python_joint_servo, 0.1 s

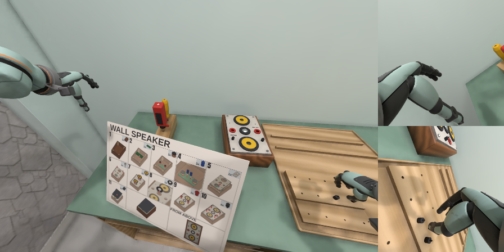R joints -6 82 11 127 66 -68 41, 445 -425 79, 10 -32 -94, 97 26 1, 13, tips 13 21 105, 13 57 106, 6 37 62. L joints 75 110 -47 120 85 -66 77, 539 396 318, 34 6 -94, -92 -18 -35, 81, tips 13 8 104, 18 -86 105, 3 -87 105. Torso joints 163. Base. Head 9 29. Camera 203 14 524, 73 13 -67, 15 -99 -4
right.servo_j([-0.110, 1.435, 0.185, 2.219, 1.149, -1.184, 0.713])
right.gripper.move(0.013)
right.move_thumb(0.013, 0.021, 0.105)
right.move_index(0.013, 0.057, 0.106)
right.move_middle(0.006, 0.037, 0.062)
left.servo_j([1.316, 1.920, -0.813, 2.088, 1.490, -1.151, 1.336])
left.gripper.move(0.081)
left.move_thumb(0.013, 0.008, 0.104)
left.move_index(0.018, -0.086, 0.105)
left.move_middle(0.003, -0.087, 0.105)
torso.move(0.163)
base.move(0.000, 0.000, 0.000)
head.move(0.152, 0.500)

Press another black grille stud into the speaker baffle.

right.servo_j([-0.134, 1.407, 0.187, 2.220, 1.111, -1.182, 0.701])
right.move_index(0.012, 0.057, 0.106)
left.servo_j([1.315, 1.919, -0.814, 2.088, 1.488, -1.151, 1.337])
left.move_index(0.018, -0.087, 0.105)
left.move_middle(0.003, -0.086, 0.105)
